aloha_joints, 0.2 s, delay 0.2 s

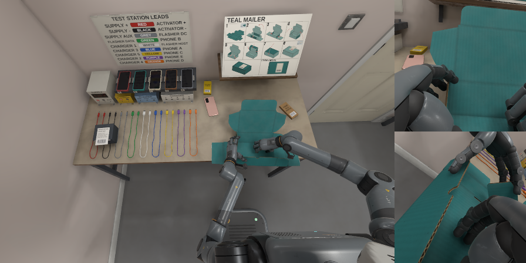R joints 44 43 -67 87 86 -43 -45, 539 -65 839, 2 0 -100, 13 99 1, 40, tips 17 18 123, 26 75 125, 6 75 124, -15 76 121. L joints -7 15 -30 100 -2 -24 64, 541 68 881, 30 -65 -70, -95 -26 -17, 96, tips 18 23 117, 30 -117 116, 6 -120 116, -19 -115 117. Torso joints 770. Base. Camera 191 300 1940, 41 2 -91, -2 -100 -3
[-0.130, 0.262, -0.519, 1.739, -0.031, -0.412, 1.112, 1.00, 0.018, 0.023, 0.117, 0.030, -0.117, 0.116, 0.006, -0.120, 0.116, -0.019, -0.115, 0.117, 0.772, 0.742, -1.173, 1.516, 1.500, -0.747, -0.788, 0.42, 0.017, 0.018, 0.123, 0.026, 0.075, 0.125, 0.006, 0.075, 0.124, -0.015, 0.076, 0.121, 0.770, 0.000, 0.000, 0.000]

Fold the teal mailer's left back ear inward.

[-0.140, 0.289, -0.526, 1.764, -0.006, -0.419, 1.113, 1.00, 0.017, 0.019, 0.119, 0.031, -0.116, 0.116, 0.006, -0.118, 0.117, -0.019, -0.115, 0.117, 0.767, 0.737, -1.176, 1.502, 1.505, -0.743, -0.799, 0.43, 0.018, 0.016, 0.124, 0.026, 0.075, 0.125, 0.006, 0.075, 0.125, -0.015, 0.076, 0.121, 0.770, 0.000, 0.000, 0.000]
